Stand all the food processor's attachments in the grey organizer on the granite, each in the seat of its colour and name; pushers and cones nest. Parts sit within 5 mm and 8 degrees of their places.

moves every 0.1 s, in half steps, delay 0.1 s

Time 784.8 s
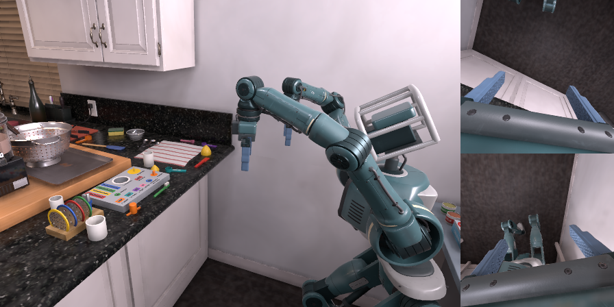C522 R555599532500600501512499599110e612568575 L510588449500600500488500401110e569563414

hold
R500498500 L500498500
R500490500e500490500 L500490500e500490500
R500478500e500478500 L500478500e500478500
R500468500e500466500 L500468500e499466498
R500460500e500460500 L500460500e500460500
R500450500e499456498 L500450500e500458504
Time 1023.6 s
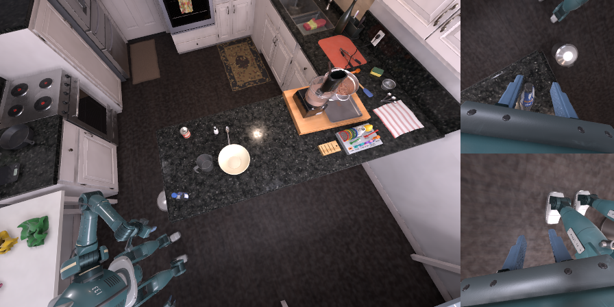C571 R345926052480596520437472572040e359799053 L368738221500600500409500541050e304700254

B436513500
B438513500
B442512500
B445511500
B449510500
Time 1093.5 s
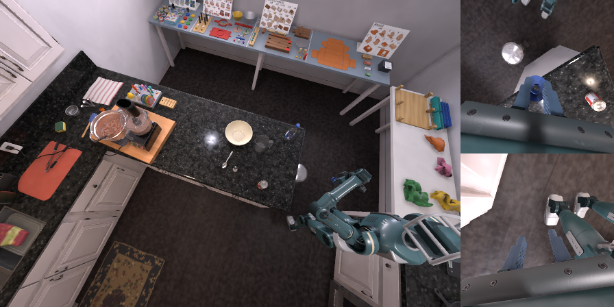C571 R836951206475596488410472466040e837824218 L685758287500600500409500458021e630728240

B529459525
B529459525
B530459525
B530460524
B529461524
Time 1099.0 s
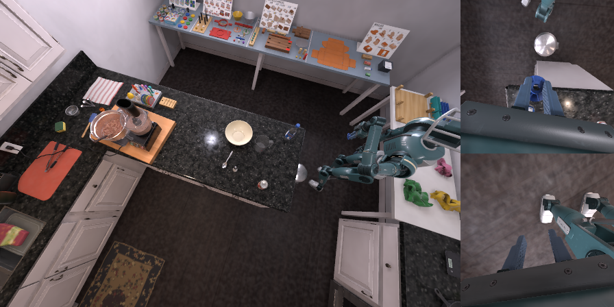C571 R902951400487596475450472418040e896824410 L733758371500600500454500411021e719728301

B527461532
B527461533
B527460533
B528460534
B529459534
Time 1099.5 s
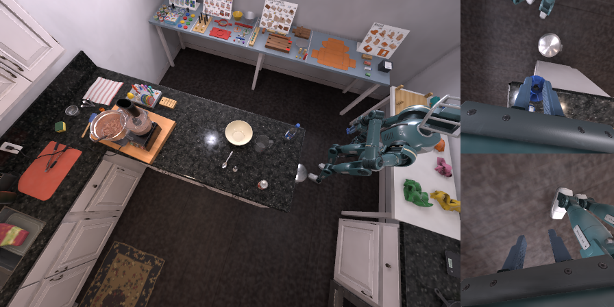C571 R898951432490596474461472412040e891824441 L734758383500600500465500406021e729728311

B529459534
B528459534
B528459534
B528460534
B528460533
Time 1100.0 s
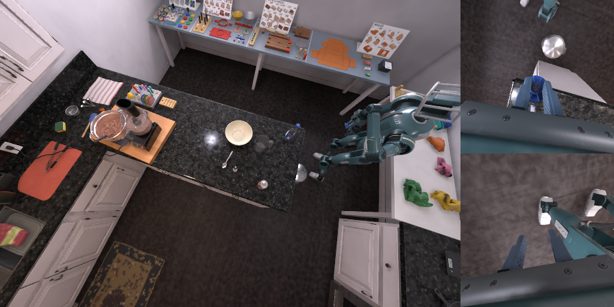C571 R890951464494596473472472408040e882824472 L734758395500600500477500403021e737728323

B527461533
B526461532
B526462531
B526463531
B525464530
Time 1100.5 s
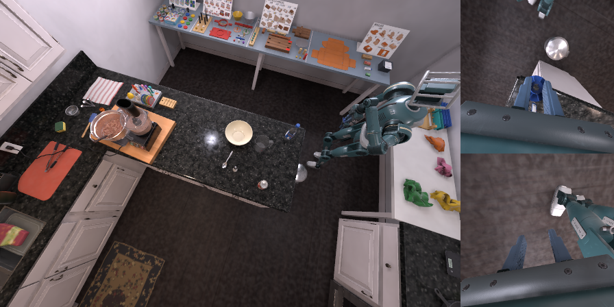C571 R878951496497596472484472405040e867824506 L732758407500600500490500401021e745728338

B523466529
B522467527
B522468526
B521469525
B520471524
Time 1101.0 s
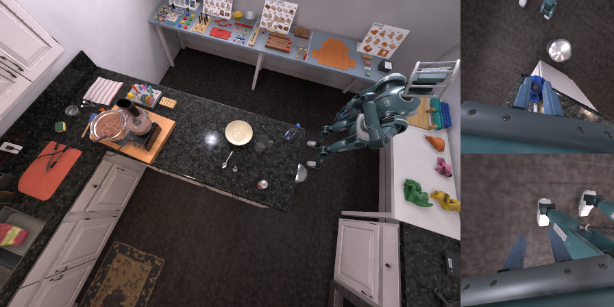C571 R867951518500596472493472404040e857824524 L730758416500600500499500400021e749728347

B518473522
B517475521
B515477519
B514479518
B513481516
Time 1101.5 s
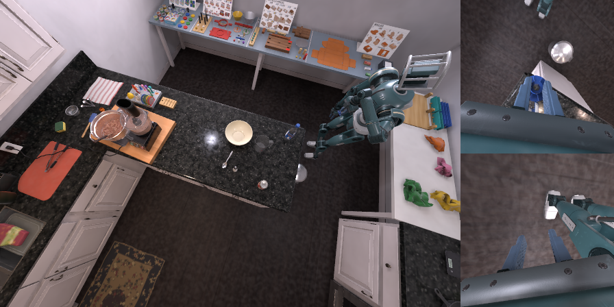C571 R855951537502596472501472404040e843824544 L727758423500600500508500400021e752728357

B511483514
B510486512
B508488510
B507490508
B505492506
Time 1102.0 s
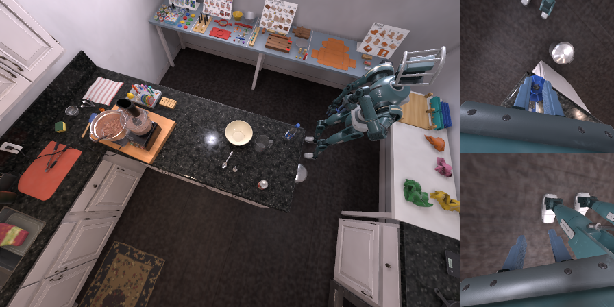C571 R849951545503596472505472404040e837824552 L725759427500600500512500401021e753728362

B504494504
B502497503
B502499501
B504499500
B510498500
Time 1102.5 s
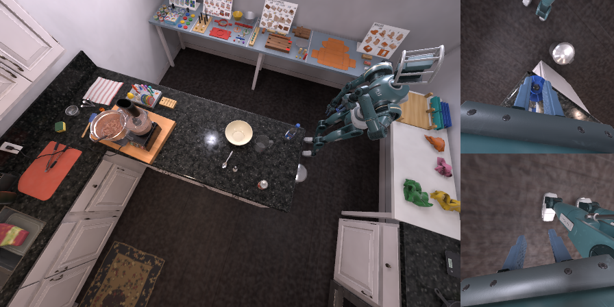C571 R847951548504596472506472404040e834824555 L725758428500600500513500401021e753728364

B517496500
B523495500
B529493499
B534492499
B540491500
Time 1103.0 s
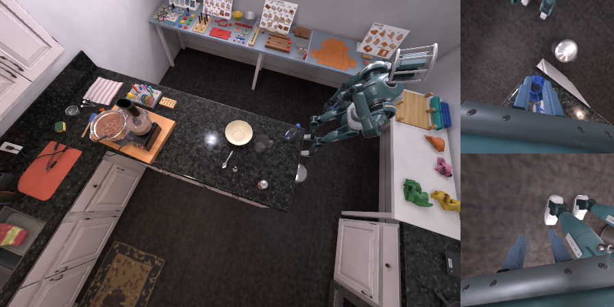C571 R837951552504596472506472404040e826824558 L714758433499600500512500401021e744728367

B545491500
B549489500
B553488499
B557487499
B561487499
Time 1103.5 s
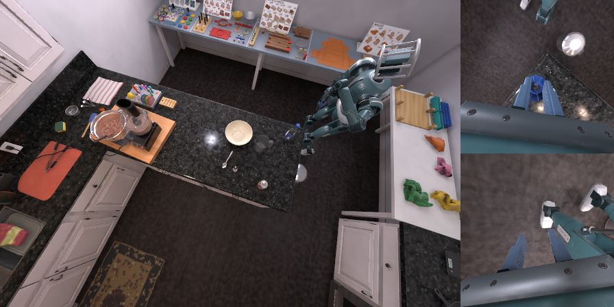C571 R813951562503596472505472404040e803824568 L691758443499600500512500401021e722728377

B565486499
B567485499
B570485500
B572484500
B573484499
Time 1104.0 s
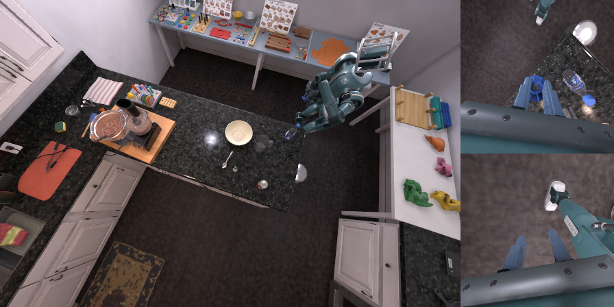C571 R780951576503596472505472404040e771824582 L657758457500600500512500401021e689728391

B574484499
B574484499
B574483499
B574483499
B572484499
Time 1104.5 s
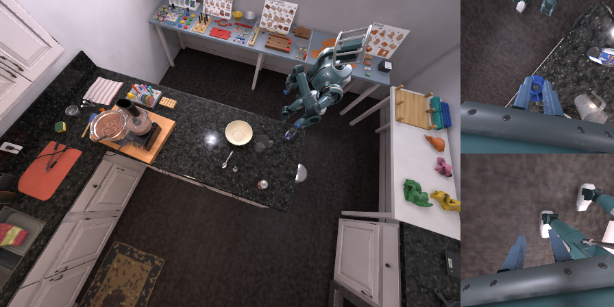C571 R743951592504596472505472404040e735824598 L620759474500600500512500401021e652728407

B571485499
B569485499
B566485500
B563486500
B559487499
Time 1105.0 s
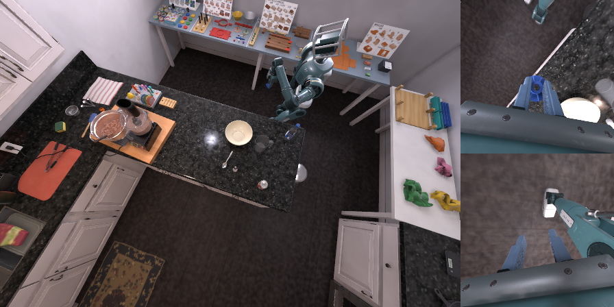C571 R709951607504596472505472404040e700824613 L586759489500600500512500401021e617728423

B556488499
B552489499
B547490500
B542491500
B537492500
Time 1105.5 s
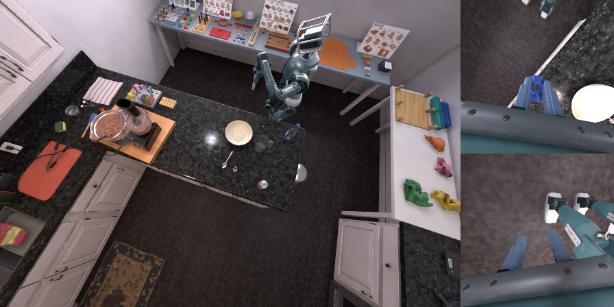C571 R684951618503596472504472404040e673824625 L560759501500600500511500401021e589728435

B532493499
B526494499
B520495500
B514497500
B508498500
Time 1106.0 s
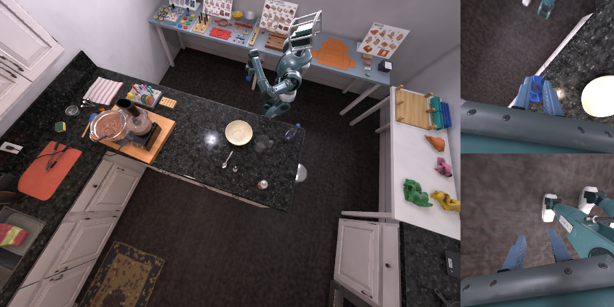C571 R670951624503596472504472404040e659824631 L546759507500600500511500401021e574728441

hold
B504499500
B509498500
B517497500
B523495499
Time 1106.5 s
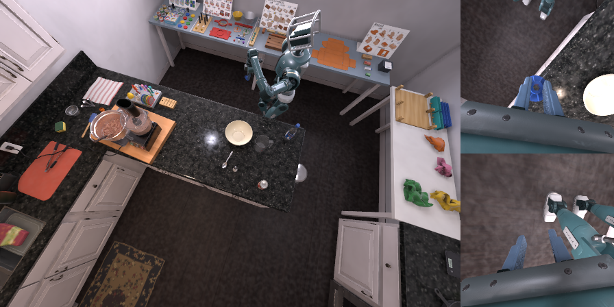C571 R667951626503596472504472404040e655824633 L543758508499600500511500401021e571728443

B529494499
B533493499
B538492499
B544490499
B549489499
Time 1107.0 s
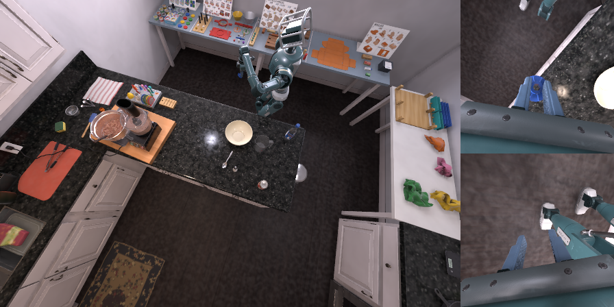C571 R649951634503596472504472404040e637824641 L525758516499600500511500401021e552728452

B553488499
B557488498
B560487498
B563486498
B567485498
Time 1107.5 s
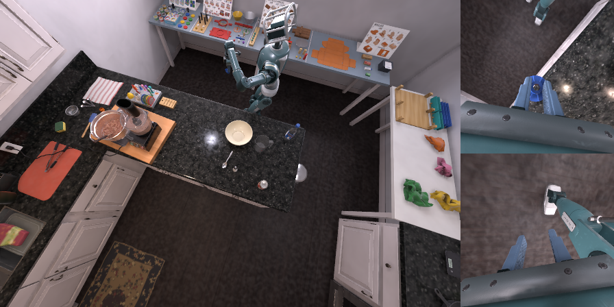C571 R624951645503596472503472404040e615824651 L499758528500600500510500401021e529728462

B569485498
B571485498
B573484498
B574484498
B574484498
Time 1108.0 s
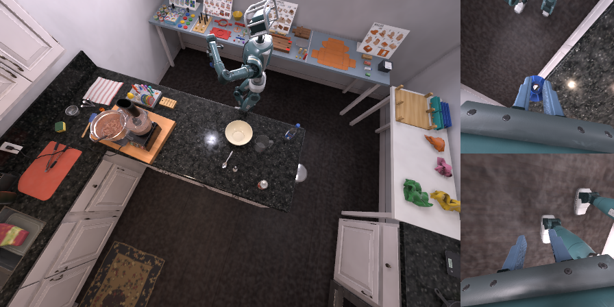C571 R590951661503596472503472404040e581824666 L464758545500600500509500400021e494728478

B574484498
B574484498
B573484499
B572485499
B570485498
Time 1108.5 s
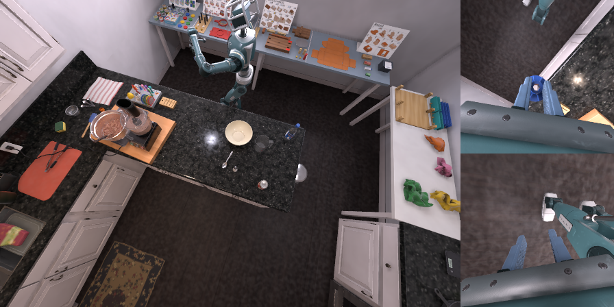C571 R554951677503596472502472404040e545824683 L427758562500600500509500400021e457728495

B567485498
B564486498
B561487498
B557488498
B553488499
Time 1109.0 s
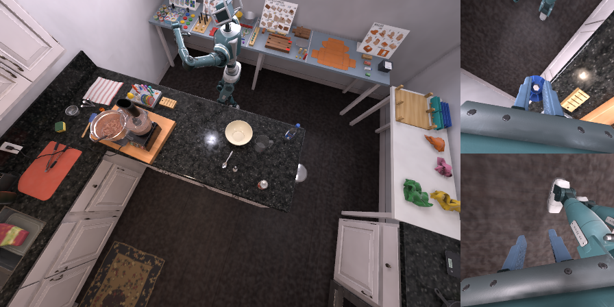C571 R520951693503596472501472404040e508824701 L392759579500600500508500400021e418728514

B549489499
B544490499
B539492499
B534493499
B529494499
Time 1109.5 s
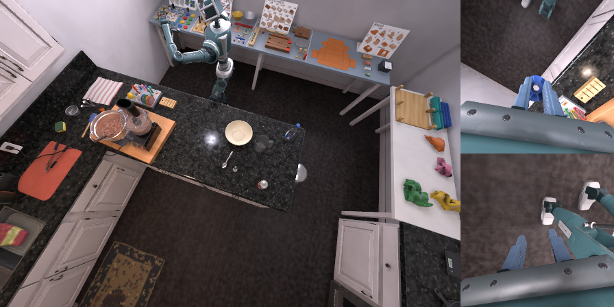C571 R501951702502596472501472404040e491824709 L373758589500600500508500400021e400728522

B523495499
B517496500
B511497500
hold
hold
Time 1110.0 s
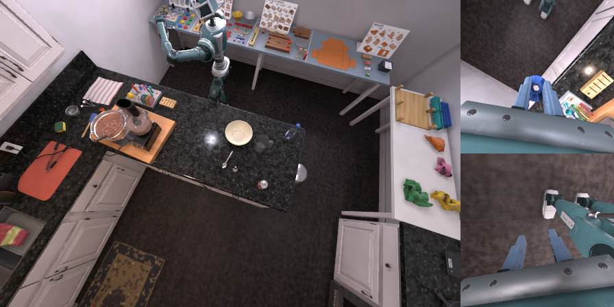C571 R492951707502596472501472404040e480824714 L364759594500600500508500400021e389728528

hold
hold
hold
hold
B505503501
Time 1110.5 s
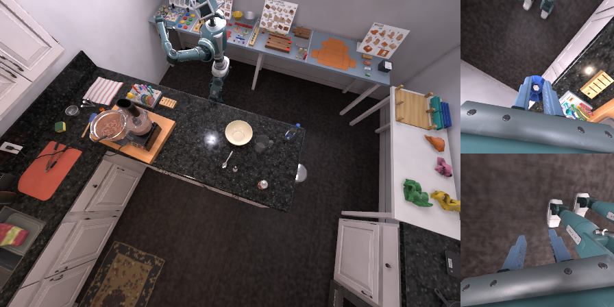C571 R492951707502596472501472404040e480824714 L364758593500600500508500400021e390728528

B514510504
B526518507
B537525510
B545530511
B549533512
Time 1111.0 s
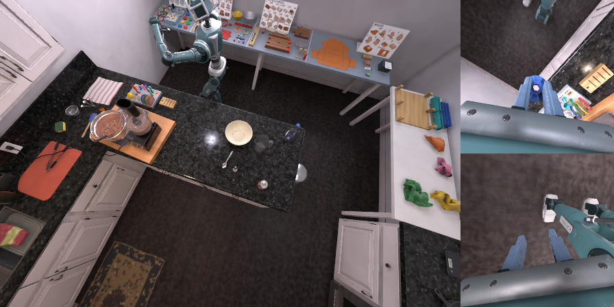C571 R477951702503596472503472404040e468824710 L352758586499600500510500400021e381728522

B549533513
B545531512
B539526510
B530520508
B519513506
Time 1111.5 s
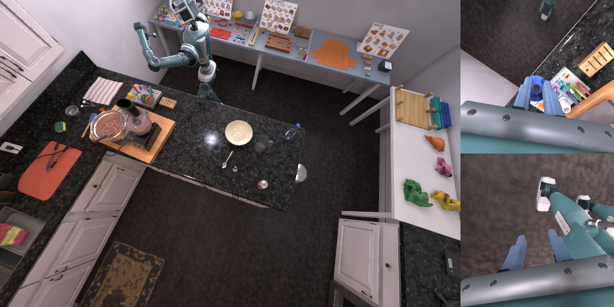C571 R446951691504596473507472404040e433824698 L325759569500600500514500401021e355728506

hold
hold
hold
hold
hold
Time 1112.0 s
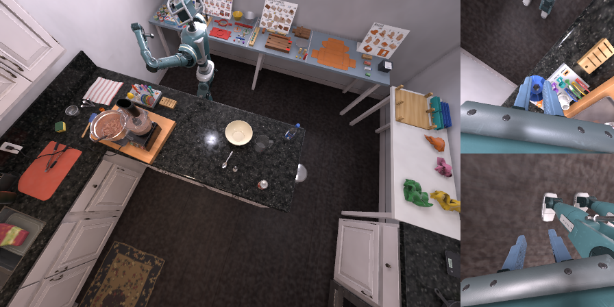C571 R444951690504596472508472404040e431824697 L324758568499600500515500401021e354728504

hold
hold
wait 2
L497488497496474500500e504480505
L493476494492448501500e509460511
L487476490490436502500e515450515
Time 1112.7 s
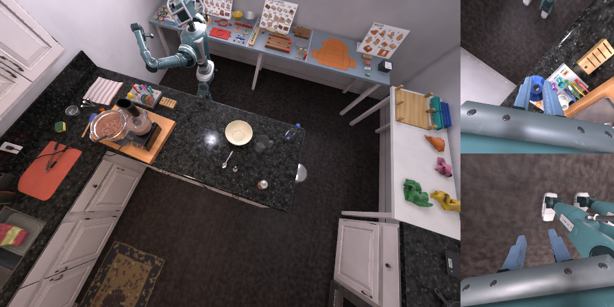C571 R443951690504596472508472404040e431825697 L324758568500600499521499402021e354727505

L482484488490434502500e513460514
L479488487491436504500e506470515
L478492485490436507500e508466514
L476494484490436507500e507468517
L476494484491436508500e503476516
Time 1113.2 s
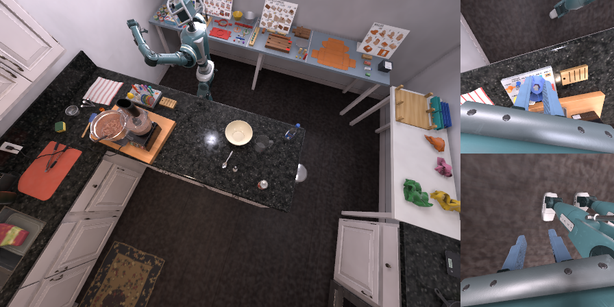C571 R443951690504596472508472404040e431824697 L318753565500599489576493436021e357715509

L474496485489436509500e504476520
L473496483489436509500e508468523
L471496482489438511500e505474522
L471496482490438513500e499482518
L471500482490438513500e495488519
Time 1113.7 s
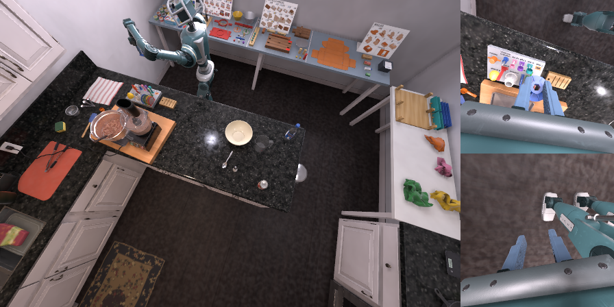C571 R443951690504596472508472404040e431824697 L312752561501598481599496483021e358709514

L471500482489438515500
L469500483489438515500
L469500483490438517500
L468502481488438518500
L470502480489438520500
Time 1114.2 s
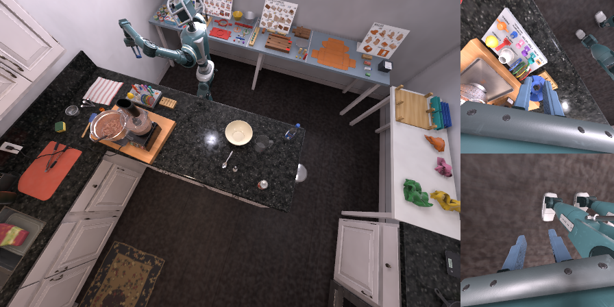C571 R444951690504596472508472404040e431824697 L304752556501596473591510539021e356707519

L470502480489440520500
L468504481489440520500
L468506481488440523500
L469508483489440524500
L468508481489442524500
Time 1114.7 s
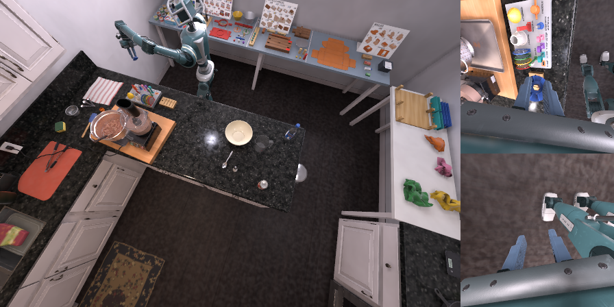C571 R443951690504596472508472404040e431824697 L296753551502593464553530579021e353706525

L468508481489442526500
L470510480489442526500
L471512482488442527500
L471514482488442529500
L471516482489444531500
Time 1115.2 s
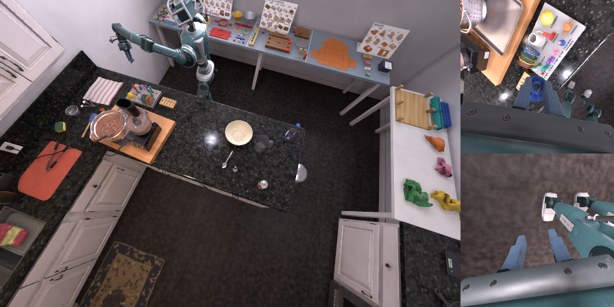C571 R443951690504596472508472404040e431824697 L288755546503589455497545589021e350707530

L471518482489444531500e480518515
L471522484489444531500e478524514
L471528484488446533500e478524514
L472532486488446533500e478530509
L476538484489446535500e477532508
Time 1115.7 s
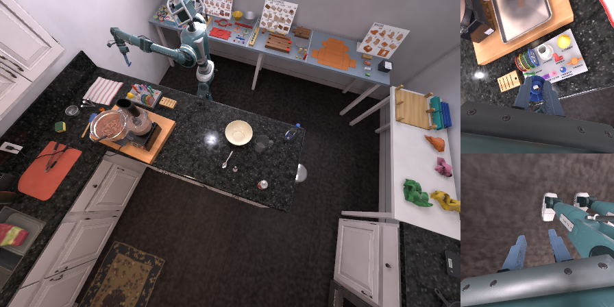C571 R443951690504596472508472404040e431825697 L280762541503584447437543565021e343714535

L476548484489446535500e479532511
L477560486488448538500e475540508
L480570489488450538500e476546504
L485588489489452535500e477554501
L487600490490456533500e476558506
